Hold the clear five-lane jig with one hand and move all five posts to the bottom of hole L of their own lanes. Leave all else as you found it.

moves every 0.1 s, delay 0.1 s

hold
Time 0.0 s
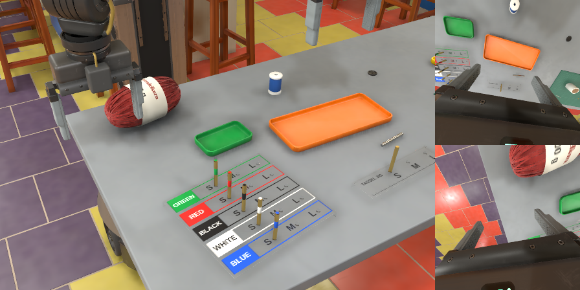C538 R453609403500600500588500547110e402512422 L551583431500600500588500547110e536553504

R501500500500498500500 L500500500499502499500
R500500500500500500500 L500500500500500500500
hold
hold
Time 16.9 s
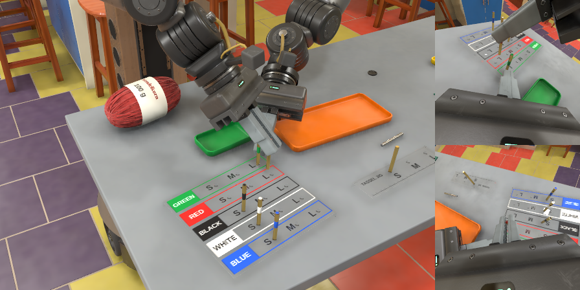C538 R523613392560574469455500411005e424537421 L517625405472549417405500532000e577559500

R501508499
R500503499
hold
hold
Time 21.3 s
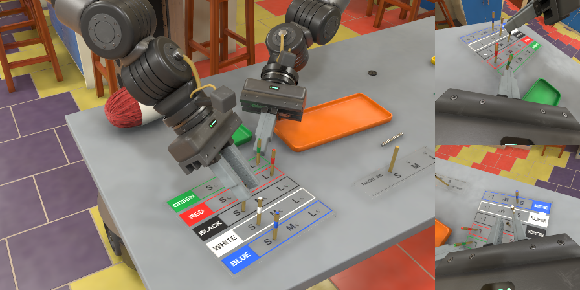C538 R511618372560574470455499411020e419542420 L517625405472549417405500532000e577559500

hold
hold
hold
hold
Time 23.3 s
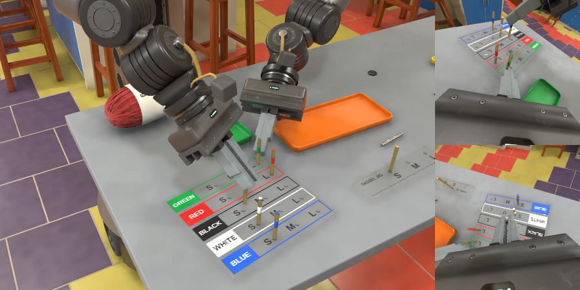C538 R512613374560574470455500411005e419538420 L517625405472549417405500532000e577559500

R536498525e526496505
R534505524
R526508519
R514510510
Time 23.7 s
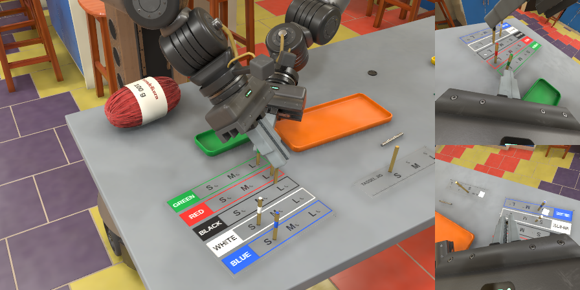C538 R525612383559575470455500411005e429537422 L517625405472549417405500532000e577559500

R504511503
R500508500
hold
hold
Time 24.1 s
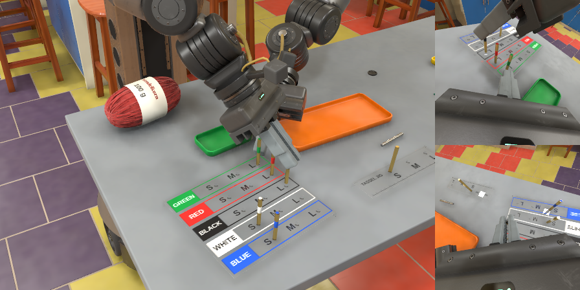C538 R529615386560575470455500411005e432539423 L517625405472549417405500532000e577559500

hold
hold
hold
R501501499
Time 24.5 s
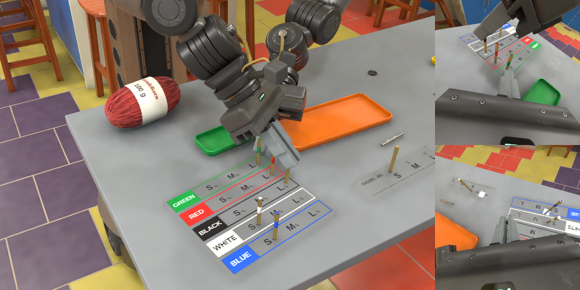C538 R529615386560575470455500411005e432539423 L517625405472549417405500532000e577559500

R501502499
R501504500
R501504500
R500505499
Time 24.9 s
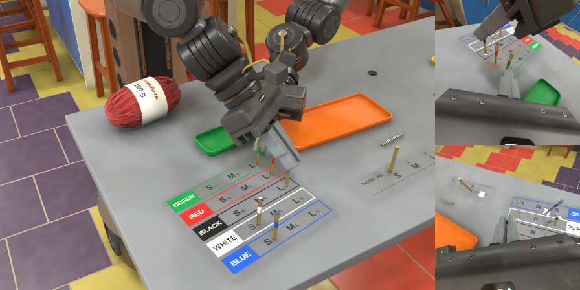C538 R529616386560575470455500411005e432540423 L517625405472549417405500532000e577559500

R500506499
R500508499
R501507499500500500500
hold
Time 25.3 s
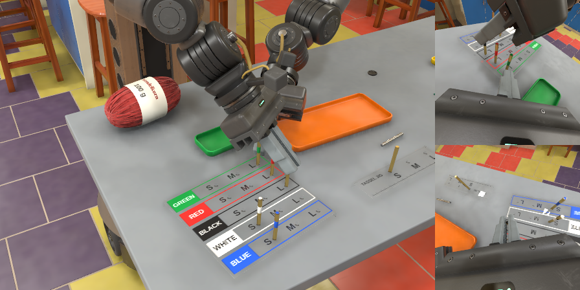C538 R529618386560575470455500411005e433541423 L517625405472549417405500532000e577559500

hold
R500501499
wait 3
R501501499500500500515
hold
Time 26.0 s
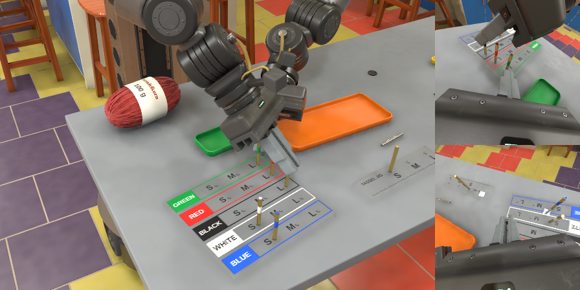C538 R529618386560574470455500411005e433541423 L517625405472549417405500532000e577559500

hold
hold
R500497500
R500491500
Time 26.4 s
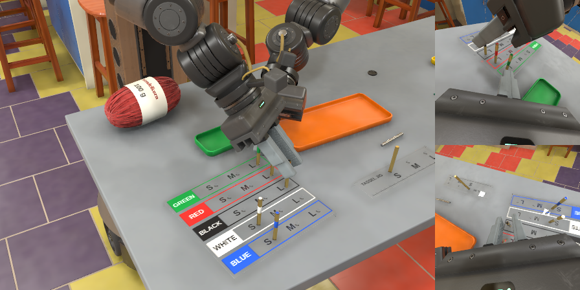C538 R529618386560574470455500411020e433542423 L517625405472549417405500532000e577559500

R500483498
R498478496
R495478491
R489486481
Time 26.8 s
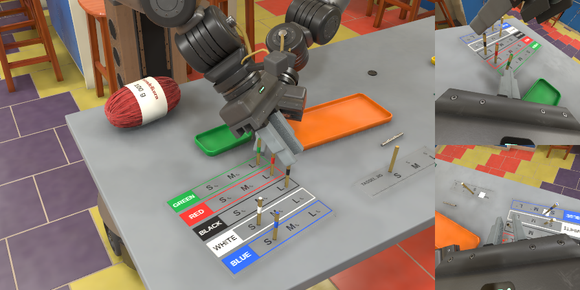C538 R529611385560574470455500411020e431537423 L517625405472549417405500532000e577559500

R483495471
R478499463
R478502463
R482507470
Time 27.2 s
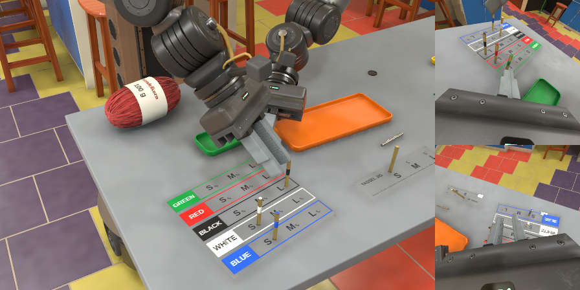C538 R521608373560574470455500411020e427536422 L517625405472549417405500532000e577559500

R488513479
R494520489
R499523496
R500521499
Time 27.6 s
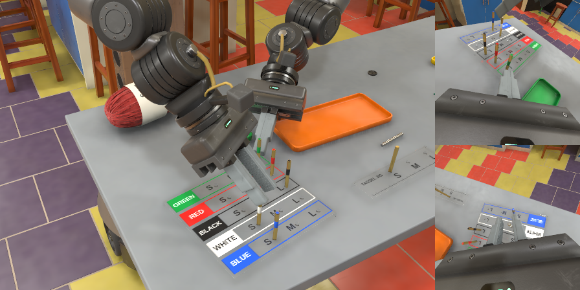C538 R516614366560574470455500411020e427540422 L517625405472549417405500532000e577559500

R501512500
R500506500
R500502499
hold
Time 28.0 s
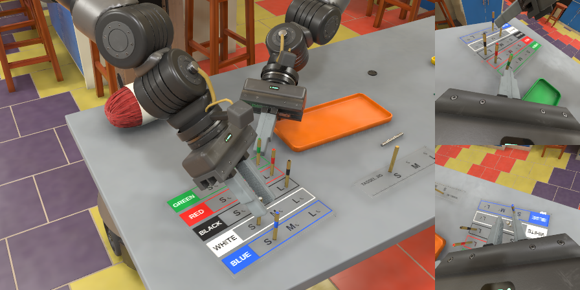C538 R516618366560574470455500411020e428544422 L517625405472549417405500532000e577559500

hold
R500500499500500500480
hold
hold
R501501500
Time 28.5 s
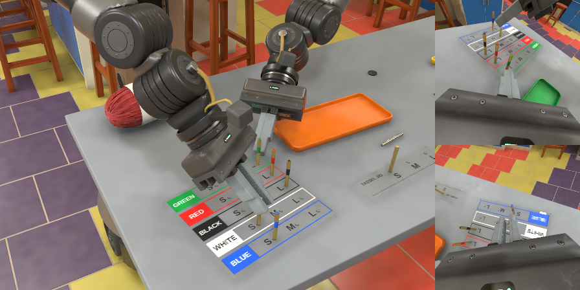C538 R516618366560574470455500411006e427544422 L517625405472549417405500532000e577559500

hold
hold
R501492499
R502483500
R508481506
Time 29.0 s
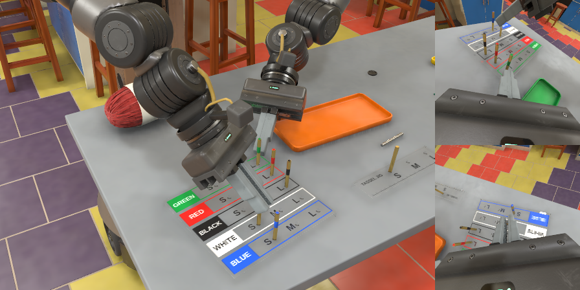C538 R516617366560574470455500411005e427544422 L517625405472549417405500532000e577559500

R517487513
R529493521
R536499526
R535504525
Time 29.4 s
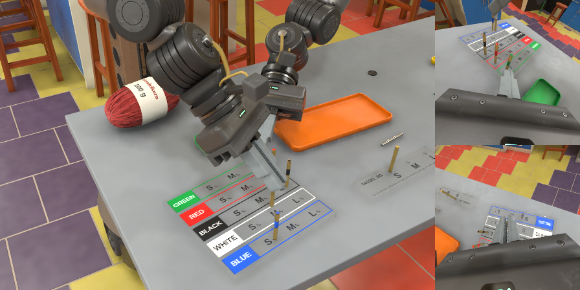C538 R523611371560574470455500411005e430540422 L517625405472549417405500532000e577559500

R526508518e520503506
R514511510e513504504
R505511503
R500508500
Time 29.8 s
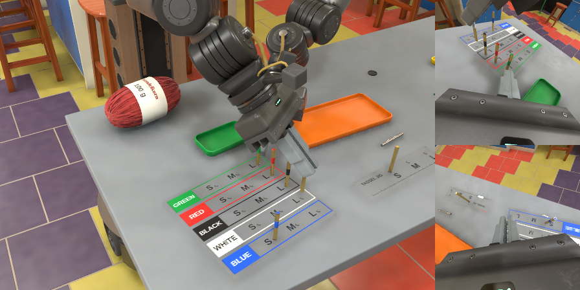C538 R534613379560574470455500411005e439541425 L517625405472549417405500532000e577559500

hold
hold
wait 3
R500502499
R500503499
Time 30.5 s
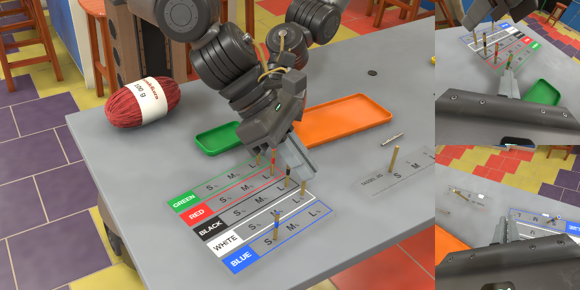C538 R534615379560574470455500411005e439542425 L517625405472549417405500532000e577559500

R501504499
R501505499
R500506499
R500506499
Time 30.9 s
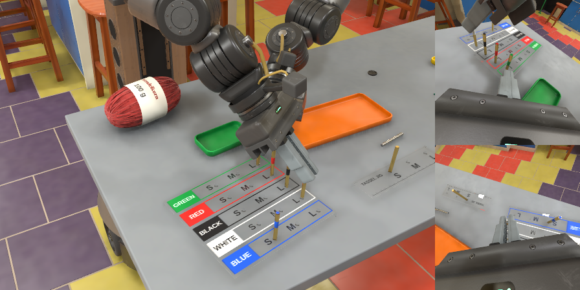C538 R534616379560574470455500411005e440543425 L517625405472549417405500532000e577559500

R500506499
R500505499
hold
hold
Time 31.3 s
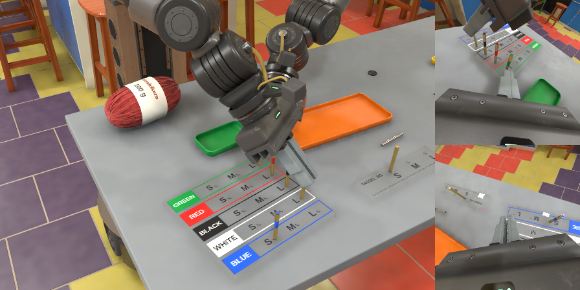C538 R534618379560574470455500411005e440544425 L517625405472549417405500532000e577559500

R500502499500500500515
hold
hold
hold
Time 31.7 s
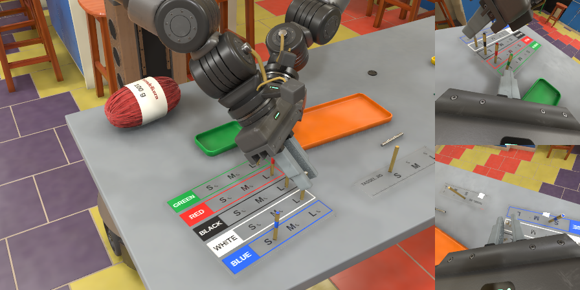C538 R534619379560574470455500411020e440544425 L517625405472549417405500532000e577559500

R501496500
R501488500
R500479498
R498474496
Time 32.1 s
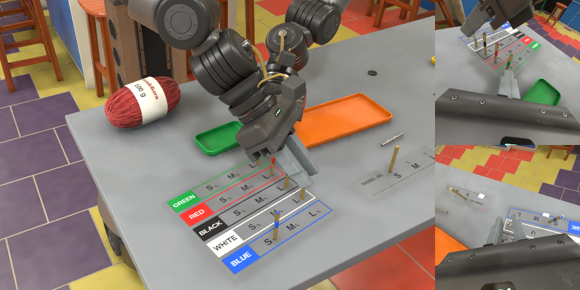C538 R535616379560574469455500411020e440543425 L517625405472549417405500532000e577559500

R494477490
R488486480
R482495469
R478499461
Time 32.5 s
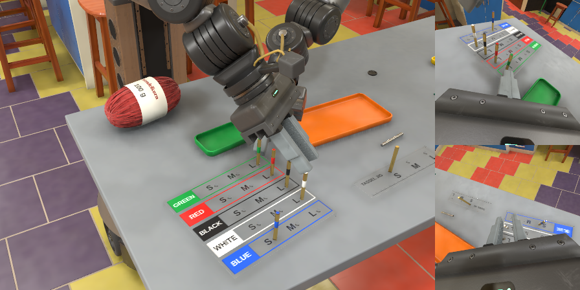C538 R532607375560574469455500411020e437537424 L517625405472549417405500532000e577559500

R478504463
R482508471
R489515482
R496524491
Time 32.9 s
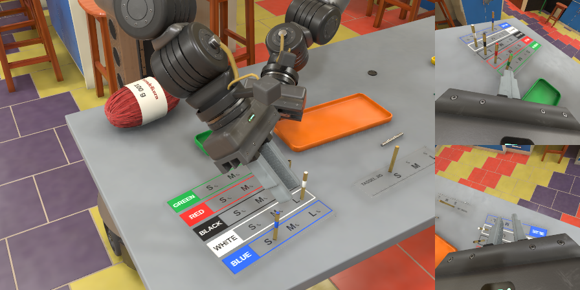C538 R523608361560574470455500411020e437541424 L517625405472549417405500532000e577559500

R500526497
R501521499
R500512499
R500505499
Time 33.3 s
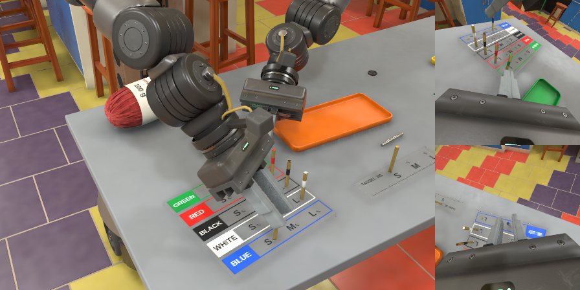C538 R522617359560574470455500411020e439548425 L517625405472549417405500532000e577559500

R500502500
hold
hold
R500501499500500500480
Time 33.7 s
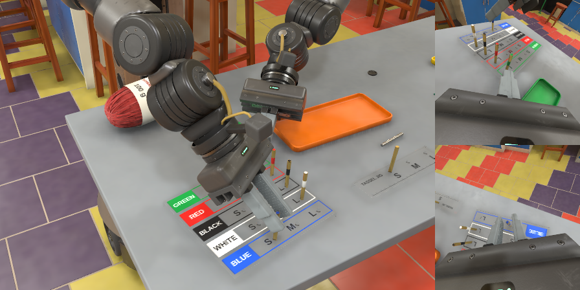C538 R522618359560574470455500411020e439548425 L517625405472549417405500532000e577559500

hold
hold
hold
hold
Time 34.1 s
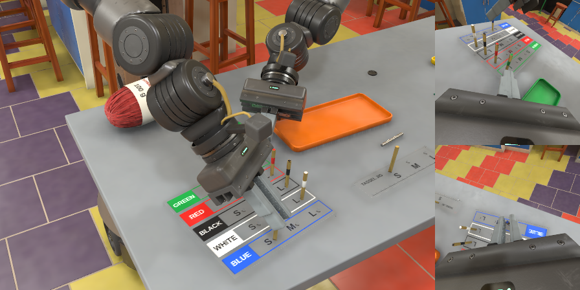C538 R522618359560574469455500411006e439548425 L517625405472549417405500532000e577559500

hold
hold
hold
hold
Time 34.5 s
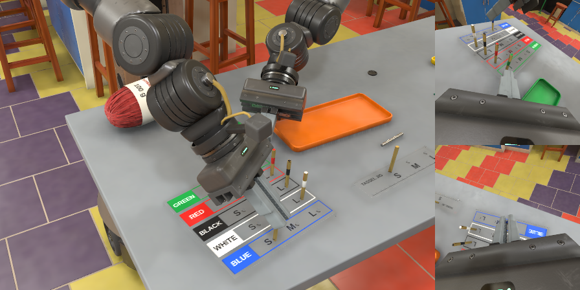C538 R522619359560574469455500411005e439548425 L517625405472549417405500532000e577559500

hold
hold
hold
R501491499
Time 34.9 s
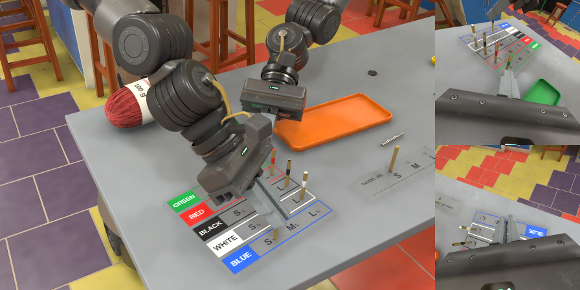C538 R522619359560574469455500411005e439548425 L517625405472549417405500532000e577559500

R502482500
R509480506
R517487513
R529493521
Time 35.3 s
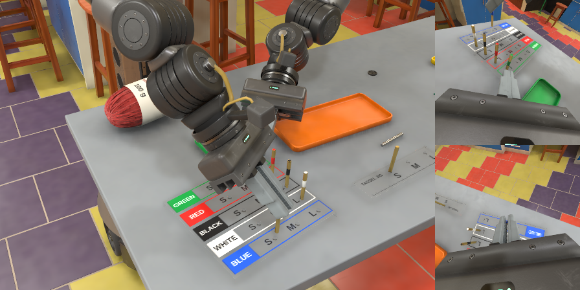C538 R523613360560574469455500411005e438544425 L517625405472549417405500532000e577559500

R536499526
R534505524
R526509518
R514511509
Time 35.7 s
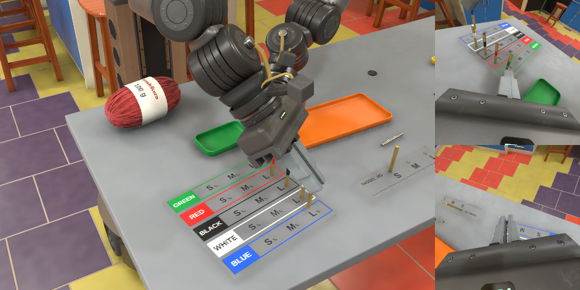C538 R536612370560574470455500411005e446543427 L517625405472549417405500532000e577559500

R505510503
R500507500
hold
hold
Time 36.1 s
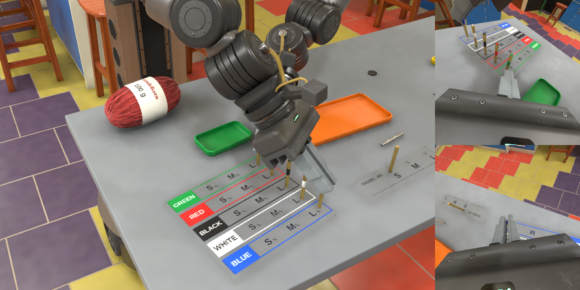C538 R540615372560574469455500411005e449546429 L517625405472549417405500532000e577559500

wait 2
R501501499
R501502499
R501504500
R500504500
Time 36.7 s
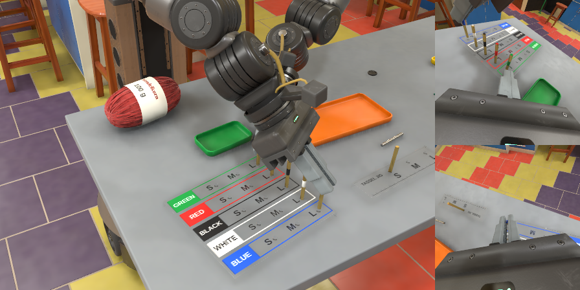C538 R540615372560574470455500411005e449546429 L517625405472549417405500532000e577559500

R500504499
R500505499
R500506499
R501507499
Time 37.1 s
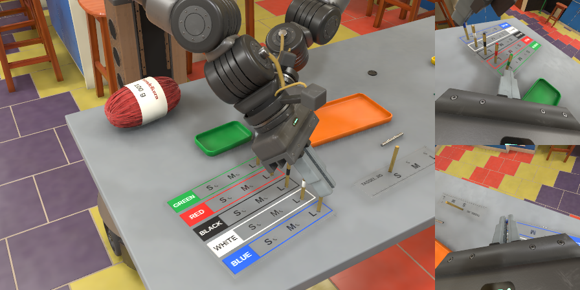C538 R540617372560574470455500411005e449547429 L517625405472549417405500532000e577559500

R500505499
hold
R500502499
hold
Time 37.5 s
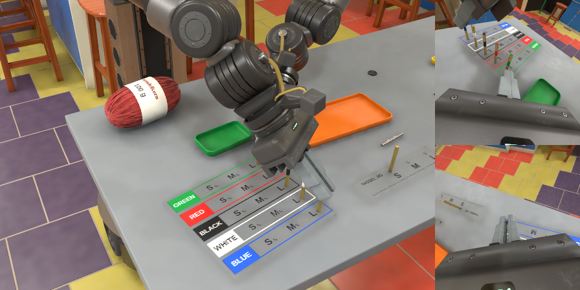C538 R540618372560574469455500411005e450548429 L517625405472549417405500532000e577559500

hold
R500502499501500501515
hold
hold
hold
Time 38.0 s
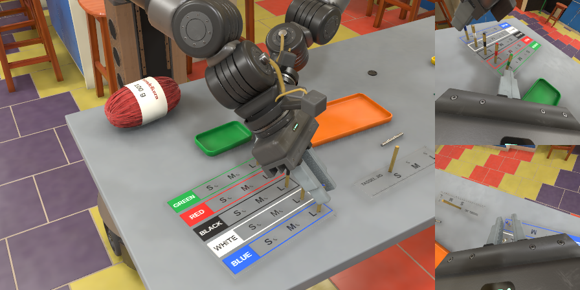C538 R540619372560575470455500411020e450548430 L517625405472549417405500532000e577559500

R501495499
R501486500
R499475500 L501502501
R497465500 L501495502
